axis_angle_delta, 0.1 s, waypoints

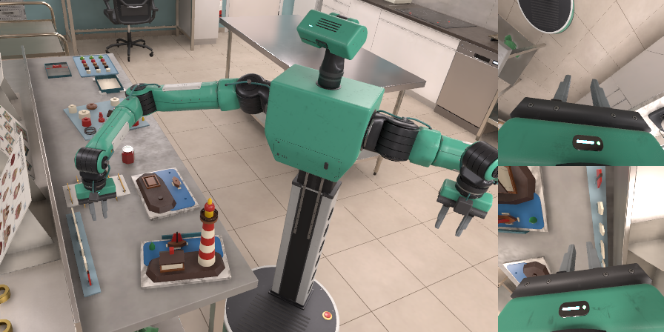R 571 -507 174, 0 1 -100, 81 -58 0, 22. L 306 450 411, 0 -2 -100, 1 100 -2, 40. Base. Camera 1270 295 1085, -76 -33 -56, -46 88 10

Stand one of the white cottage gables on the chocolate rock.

right position: 3.6 -3.3 -5.4; rotation: -0.07 -0.13 -0.99 1.0
left position: 0.0 0.1 0.0; rotation: 0.36 0.93 0.02 0.4
base: 0.0 0.1 0.0
